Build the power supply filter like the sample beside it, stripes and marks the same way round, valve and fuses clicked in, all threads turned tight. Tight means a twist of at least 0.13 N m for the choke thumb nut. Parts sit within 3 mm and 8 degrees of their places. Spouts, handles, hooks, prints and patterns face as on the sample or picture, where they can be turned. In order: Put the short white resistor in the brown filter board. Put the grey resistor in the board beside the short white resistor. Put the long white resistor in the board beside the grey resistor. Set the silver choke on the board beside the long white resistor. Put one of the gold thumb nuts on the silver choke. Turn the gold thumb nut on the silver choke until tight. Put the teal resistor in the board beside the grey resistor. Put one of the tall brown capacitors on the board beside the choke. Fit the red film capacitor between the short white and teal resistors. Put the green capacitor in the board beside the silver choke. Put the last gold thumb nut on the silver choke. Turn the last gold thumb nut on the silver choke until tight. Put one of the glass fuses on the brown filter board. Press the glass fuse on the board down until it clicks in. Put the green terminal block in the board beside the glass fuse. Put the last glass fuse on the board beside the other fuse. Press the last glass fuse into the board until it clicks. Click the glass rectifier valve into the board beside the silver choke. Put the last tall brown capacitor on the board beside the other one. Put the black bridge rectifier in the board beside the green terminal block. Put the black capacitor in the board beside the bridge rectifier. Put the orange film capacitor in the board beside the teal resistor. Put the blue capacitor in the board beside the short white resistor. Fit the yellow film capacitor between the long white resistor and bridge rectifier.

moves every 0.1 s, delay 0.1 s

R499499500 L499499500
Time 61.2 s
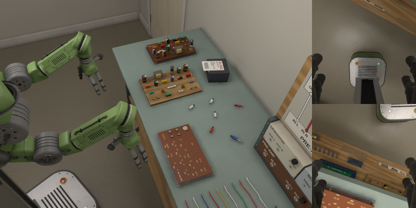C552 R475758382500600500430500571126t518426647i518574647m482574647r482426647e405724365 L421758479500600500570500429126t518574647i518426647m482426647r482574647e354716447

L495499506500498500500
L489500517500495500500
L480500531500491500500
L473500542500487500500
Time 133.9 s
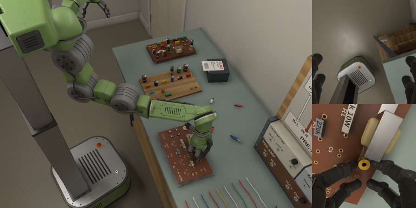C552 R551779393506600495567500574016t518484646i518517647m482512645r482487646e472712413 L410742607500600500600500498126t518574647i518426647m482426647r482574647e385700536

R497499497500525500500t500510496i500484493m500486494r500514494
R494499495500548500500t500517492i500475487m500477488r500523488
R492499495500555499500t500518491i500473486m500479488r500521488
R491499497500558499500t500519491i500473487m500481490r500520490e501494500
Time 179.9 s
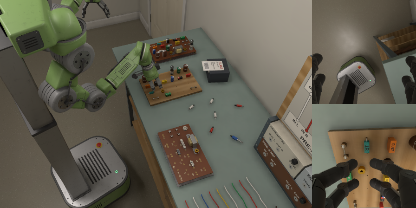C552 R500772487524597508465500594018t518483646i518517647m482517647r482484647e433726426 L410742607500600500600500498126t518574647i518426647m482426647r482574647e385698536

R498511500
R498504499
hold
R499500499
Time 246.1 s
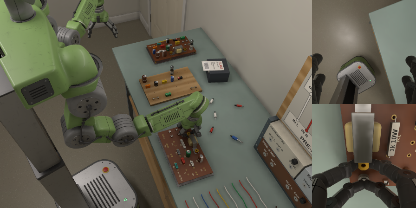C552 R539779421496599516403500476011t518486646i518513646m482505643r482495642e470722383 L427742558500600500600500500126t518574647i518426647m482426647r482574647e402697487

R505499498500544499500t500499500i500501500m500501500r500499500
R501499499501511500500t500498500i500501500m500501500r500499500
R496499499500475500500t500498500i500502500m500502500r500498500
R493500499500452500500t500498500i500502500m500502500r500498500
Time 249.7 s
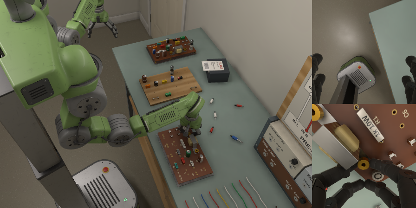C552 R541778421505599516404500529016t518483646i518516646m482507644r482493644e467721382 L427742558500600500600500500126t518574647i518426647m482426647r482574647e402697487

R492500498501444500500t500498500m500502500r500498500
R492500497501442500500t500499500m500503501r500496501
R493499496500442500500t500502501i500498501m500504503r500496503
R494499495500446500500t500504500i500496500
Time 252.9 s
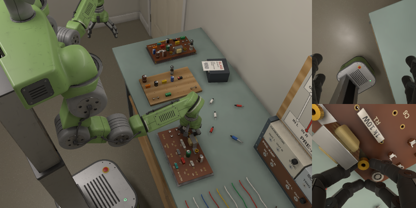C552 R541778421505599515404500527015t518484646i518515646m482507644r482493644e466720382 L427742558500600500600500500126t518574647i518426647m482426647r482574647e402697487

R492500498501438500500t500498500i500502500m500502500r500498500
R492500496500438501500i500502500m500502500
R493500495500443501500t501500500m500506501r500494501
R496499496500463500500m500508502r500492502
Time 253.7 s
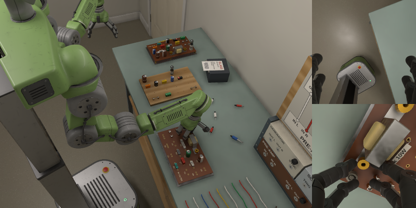C552 R536778420487599510438500422021t519482646i518518647m482517646r482483646e473721385 L427742558500600500600500500126t518574647i518426647m482426647r482574647e402697487

hold
hold
hold
R499500500m500501500r500499500
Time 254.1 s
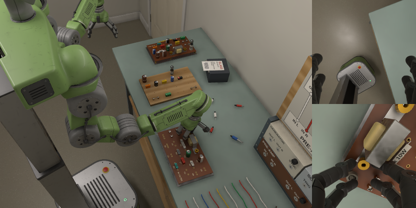C552 R536778420487599510437500422022t519481647i518519647m482518646r482482646e473724385 L427742558500600500600500500126t518574647i518426647m482426647r482574647e402697487

R499500501
hold
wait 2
Rt500506499i500495500m500496500r500504500
R499499498501501500500
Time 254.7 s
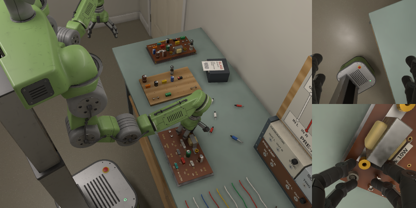C552 R536779420487599510437500422022t519481647i518519647m482519646r482481646e473724385 L427742558500600500600500500126t518574647i518426647m482426647r482574647e402697487

R500499499501508500500t500505500i500495500m500495500r500504500
R501499501500518499500t500501500i500498499m500499500r500501500
R503500502500535500500t500508496i500488495m500490496r500510496
R505500502500549500500t500516493i500478490m500480491r500520491e492503496 Le500499501
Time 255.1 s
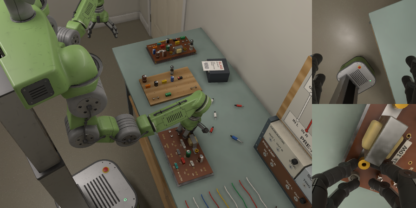C552 R537778421488599512429500430015t519485647i518516647m482515646r482485646e473724384 L427742558500600500600500500126t518574647i518426647m482426647r482574647e402697487

R506499501500556500500t500520490i500472486m500475487r500525487
R507499500500557500500t500515493i500479490m500487493r500513493
R506499499500554500500t500505498i500493497m500498499r500502499
R505499498500544500500t500499500i500501500m500504501r500496501
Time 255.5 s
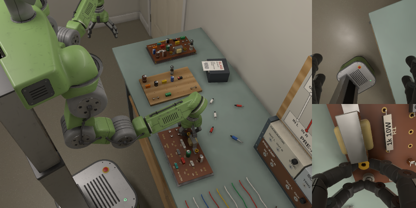C552 R540779422499599517400500496011t518487646i518514646m482505642r482494642e469724383 L427742558500600500600500500126t518574647i518426647m482426647r482574647e402697487

R500499499500511500500t500498500i500502500m500505501r500495501
R496499500500475500500t500498500i500503500m500505501r500495501
R493500499500452500500t500498500i500503500m500505501r500495501
R493500499500444500500i500502500r500497501
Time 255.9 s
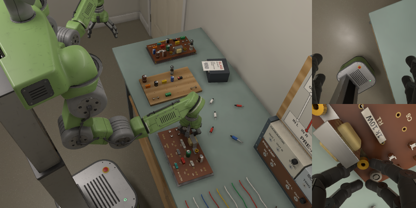C552 R540779422502599516401500516017t518483647i518516646m482510644r482490643e467724382 L427742558500600500600500500126t518574647i518426647m482426647r482574647e402697487

R492500497500442500500m500503501r500498501
R493499496500443500500t500503500i500498501m500502503r500497503
R494499495500446500500t500505500i500496500m500500502r500500502
R496499496501456500500i500496500
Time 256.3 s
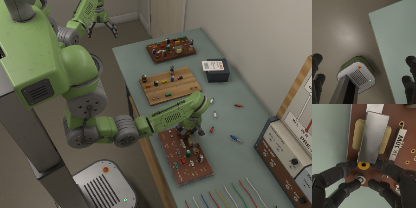C552 R537779421490599513420500441019t518483647i518517646m482514645r482486645e472724384 L427742558500600500600500500126t518574647i518426647m482426647r482574647e402697487

R498500498500489500500t500504498i500494497m500495498r500505498
R501499501500525500500t500510495i500482492m500485493r500515493
R504499503500548500500t500515492i500476488m500479489r500521489
R506499503500556500500t500514494i500479491m500485493r500515493
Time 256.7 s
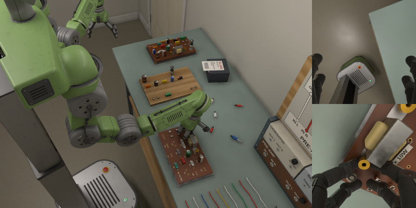C552 R536779420488599511433500425013t518486646i518515646m482508644r482491644e473724385 L427742558500600500600500500126t518574647i518426647m482426647r482574647e402697487

R507499502500558500500t500516492i500477488m500485492r500515492
R507499500500558499500t500513494i500481492m500488494r500512494
R506498499500554499500t500504498i500493498m500496498r500504498
R505498498500544500500t500499500i500501500m500501500r500499500
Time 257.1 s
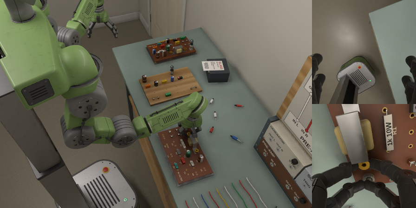C552 R540779422499599516400500496011t518487646i518514645m482505643r482494642e469724383 L427742558500600500600500500126t518574647i518426647m482426647r482574647e402697487

R500499499500511500500t500499500i500501500m500501500r500499500
R496499500500475500500t500499500i500502500m500502500r500498500
R493499500500452500500t500499500i500502500m500502500r500498500
R493500498500444500500i500501500
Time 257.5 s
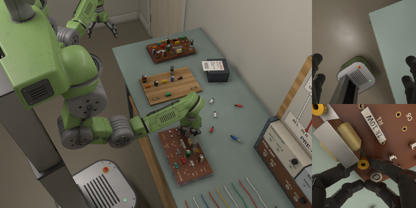C552 R540778422503599516401500516016t518484646i518516646m482507643r482492643e467723382 L427742558500600500600500500126t518574647i518426647m482426647r482574647e402697487

R492500497500442500500m500503501r500497501
R493499496500442500500t500502501i500498501m500505504r500495504
R494499495500446500500t500504500i500496500m500504503r500497503
R495500495500456500500t500501500i500498500m500504502r500496502
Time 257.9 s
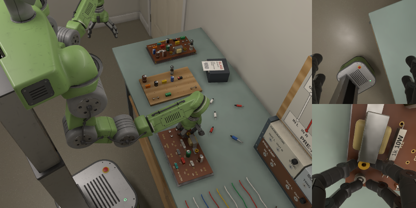C552 R537778421491599513420500440017t518484646i518517646m482511645r482489644e472724384 L427742558500600500600500500126t518574647i518426647m482426647r482574647e402697487

R498500498500489500500t500505498i500491497m500493498r500507498
R501500502500525500500t500513494i500481492m500482492r500518492
R504499503500548500500t500518491i500474487m500476487r500524487
R506499503500556500500t500518491i500474487m500481489
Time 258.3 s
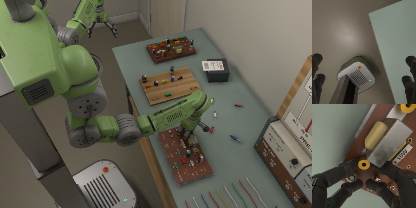C552 R536779420488599511433500426012t518486646i518514646m482507644r482493644e473724384 L427742558500600500600500500126t518574647i518426647m482426647r482574647e402697487

R507499502501559500500t500517492i500476488m500483491r500517491
R507499501501558500500t500513495i500482492m500487494r500512494
R506499499500554500500t500504498i500493497m500495498r500504498
R505499498500544500500t500499500i500501500m500501500r500499500
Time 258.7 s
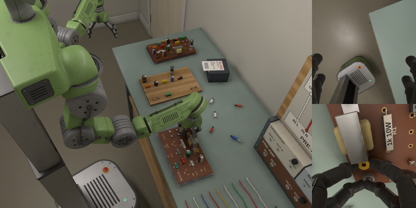C552 R540779422499599517400500497011t518487646i518514646m482505643r482495643e468723383 L427742558500600500600500500126t518574647i518426647m482426647r482574647e402697487

R501499499500511499500t500499500r500499500
R496499500500475500500t500499500i500502500m500502500r500499500
R493499499500452500500t500498500i500502500m500502500r500498500
R492500498500444500500i500502500m500502500
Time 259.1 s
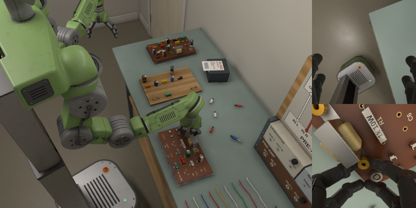C552 R540778422503599516401500516016t518484646i518516646m482507644r482492643e467723382 L427742558500600500600500500126t518574647i518426647m482426647r482574647e402697487

R492500497500442500500t500498500
R493500496500442500500t501502500i500498500m500504503r500496503
R494499496500446500500t501504500i500496500
R495499496500456500500
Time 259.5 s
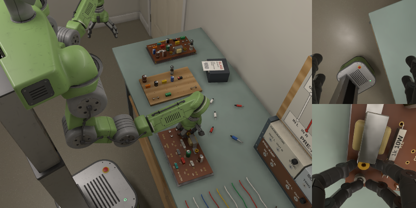C552 R537779421490599513420500441019t518483646i518517646m482510644r482490644e472723384 L427742558500600500600500500126t518574647i518426647m482426647r482574647e402697487

R498499498500489500500t500503499i500494498m500496499r500504499
R502499501500525500500t500510496i500483493m500484493r500515493
R504500503500548500500t500516492i500473487m500476487r500524487
R506500503500556500500t500516492i500475487
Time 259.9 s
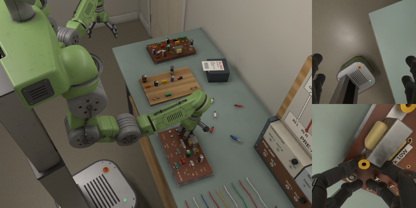C552 R536779421488599511433500426014t518486646i518515646m482507644r482493644e473723384 L427742558500600500600500500126t518574647i518426647m482426647r482574647e402697487

R507499501500558500500t500517492i500476488m500482490r500518491
R507499500500557500500t500513495i500482492m500487494r500513494
R506499499500554499500t500504498i500494498m500495498r500505498
R505499499500545499500t500499500i500501500m500501500r500499500
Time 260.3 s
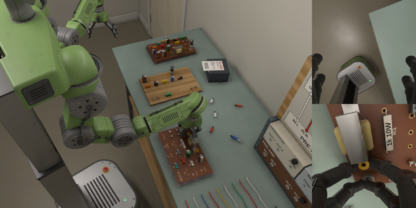C552 R540779422499599516400500496011t518486646i518514646m482505643r482495643e469722383 L427742558500600500600500500126t518574647i518426647m482426647r482574647e402697487

R501499499500511500500t500499500i500501500r500499500
R496499500500475500500t500499500i500502500m500501500r500498500
R493500499500452500500t500498500i500502500m500502500r500498500
R492500498500444500500t500498500i500503500
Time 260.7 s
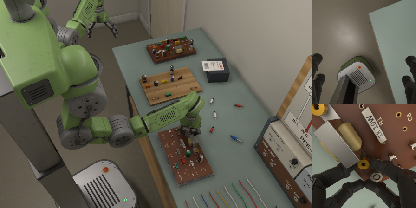C552 R540779422503599516401500516016t518484646i518516646m482507644r482492644e467722382 L427742558500600500600500500126t518574647i518426647m482426647r482574647e402697487

R493500497500442500500i500502500
R493499496500442501500t501502501i500498501m500504503r500496503
R493499495500446501500t500504501i500496501
R495499496500456500500t500505500i500495500m500503502
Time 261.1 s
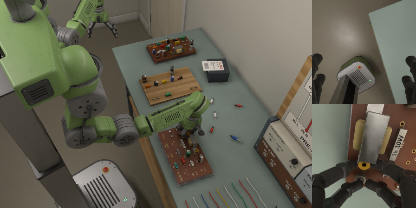C552 R537779421490599513420500440019t518482647i518518646m482510645r482490645e472723384 L427742558500600500600500500126t518574647i518426647m482426647r482574647e402697487

R498500498500489500500t500505498i500493497m500494498r500505498
R502499501500525500500t500510495i500484493m500484493r500515493
R505499503501548500500t500511494i500481491m500483492r500517492
R506499503500556500500t500510496i500485494m500490496r500510496
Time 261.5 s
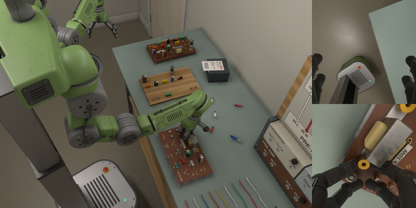C552 R536779420488599511433500426013t518486646i518515646m482506644r482493644e473723384 L427742558500600500600500500126t518574647i518426647m482426647r482574647e402697487

R507499502500558500500i500485494r500510496
R507499501500558499500t500508497i500488496m500492497r500508497
R506499499500554499500t500503499i500496499m500497499r500503499
R505499498500543500500t500499500i500501500m500500499r500499500
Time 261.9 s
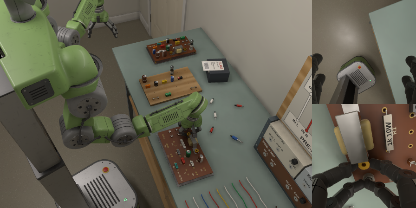C552 R540779422499599516400500496012t518486646i518515646m482506645r482494644e468722383 L427742558500600500600500500126t518574647i518426647m482426647r482574647e402697487

R500499498500505500500m500501500
R495499499500466500500t500499499i500502499m500502499r500498499
R492499499500443500500t500498499i500502499m500502499r500498499
R491500498500438500500t500497500i500503500m500503500r500497500
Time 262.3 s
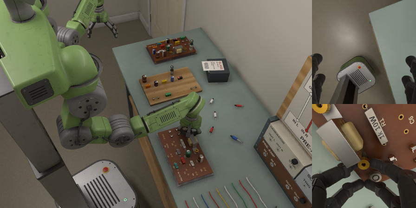C552 R540778422502599516400500509016t518484646i518516646m482507645r482492644e468722382 L427742558500600500600500500126t518574647i518426647m482426647r482574647e402697487

R492500497500438500500t500498500i500501500
R493500496500443500500m500507501r500494501
R496499496500463500500i500501501m500508502r500493502
R498499498500485500500t500500501m500507502r500493502
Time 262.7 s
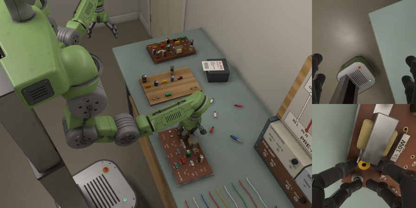C552 R537779421489599512427500431021t518482646i518518646m482511645r482489644e472722384 L427742558500600500600500500126t518574647i518426647m482426647r482574647e402697487

hold
Rm500502501r500497501
R499500499500500500500t500503500i500497500m500498501r500502501
R499500498t500506499i500494499m500495500r500504500
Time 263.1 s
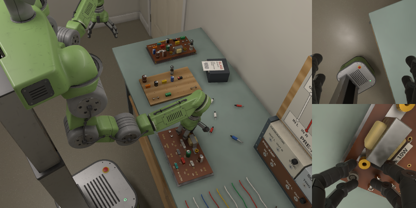C552 R536778420487599510437500422021t518482647i518519647m482518647r482482646e473722385 L427742558500600500600500500126t518574647i518426647m482426647r482574647e402697487

Rt500505500i500494500r500505500
R500500499500507500500t500505498i500493497m500493497r500507497
R501500500500518500500t500512495i500483493m500484493r500516493
R503500501500535500500t501518491i500474487m500477488r500523488
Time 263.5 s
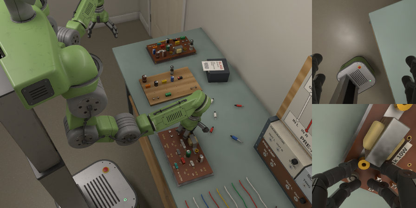C552 R536779420488599511432500426013t518486647i518515646m482511645r482489645e473722384 L427742558500600500600500500126t518574647i518426647m482426647r482574647e402697487

R505499502500549500500i500476488r500518491
R506499502500557500500t501518492m500484492
R507499500500558500500t500513495i500482493m500488495r500511495
R506499498500554499500t500504498i500494498m500496498r500504498
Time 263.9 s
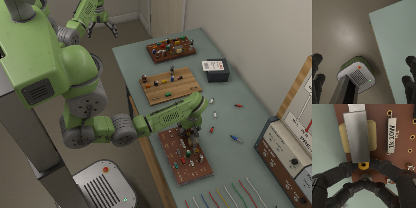C552 R539779422497599516401500486011t519487646i518513646m482505643r482494643e470722383 L427742558500600500600500500126t518574647i518426647m482426647r482574647e402697487

R505499498500544499500t500499500i500501500m500501500r500499500
R500499498500511500500t500499500r500499500
R496499499500476500500t500499500i500502500m500502500r500499500
R493500499500453500500t500498500i500502500m500502500r500498500
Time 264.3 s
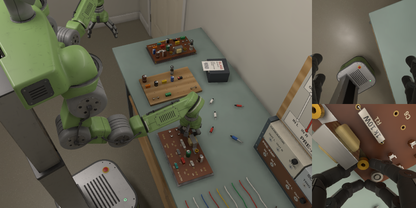C552 R540779421504599516403500523015t518484647i518515646m482507643r482492643e467721382 L427742558500600500600500500126t518574647i518426647m482426647r482574647e402697487

R493500499501444500500i500503500m500502500r500498500
R493500498501442500500t500498499i500502500
R493499496500442500500t500503499i500498500m500504503r500496503
R493499495500445500500i500497499m500503502r500497502
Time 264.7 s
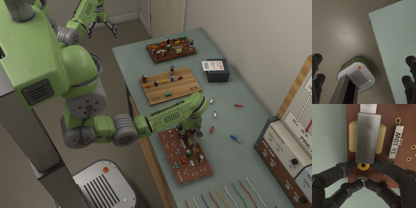C552 R537779421492599515414500449020t518482646i518517646m482509644r482490643e470722383 L427742558500600500600500500126t518574647i518426647m482426647r482574647e402697487

R495499496500456500500t500509498i500488496m500493498r500507498
R499499498500489500500t500498500i500497500m500501501r500499501
R502499501500525500500t500505498i500492497m500494498r500506498
R504499503500548500500t500512495i500481491m500486493r500514493
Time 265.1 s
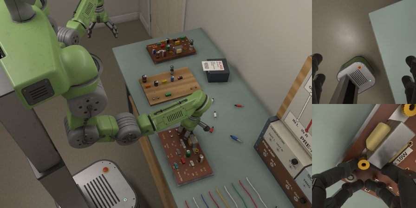C552 R536779420487599510440500420016t518484646i518515646m482509645r482491645e473722385 L427742558500600500600500500126t518574647i518426647m482426647r482574647e402697487

R505499504500556500500t500520491i500473486m500477487r500523487
R506499502500558500500
R507499501500558500500t500514494i500480491m500484492r500515492
R506499499500554499500t500505498i500493498m500495498r500505498
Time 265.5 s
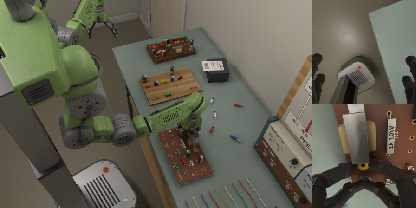C552 R539779422497599516401500486011t518486645i518513645m482505643r482495643e469721383 L427742558500600500600500500126t518574647i518426647m482426647r482574647e402697487

R505499498500544499500t500499500i500501500m500501500r500499500
R501499499500511500500t500498500i500501500m500501500r500498500
R496500500500475500500t500498500i500502500m500502500r500498500
R494500499500452500500t500498500m500502500r500498500
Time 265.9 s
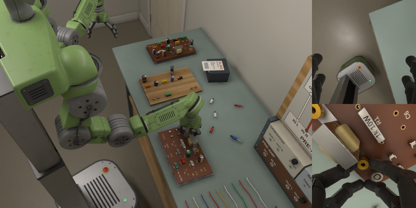C552 R540779422504599516403500524016t518483646i518515646m482507644r482492644e466721382 L426742558500600500600500500126t518574647i518426647m482426647r482574647e402697487

R492500498500444500500
R493499497500442500500
R493499496500443500500t501501501i500499501m500504503r500496503
R494499495500446500500t501503501i500497501
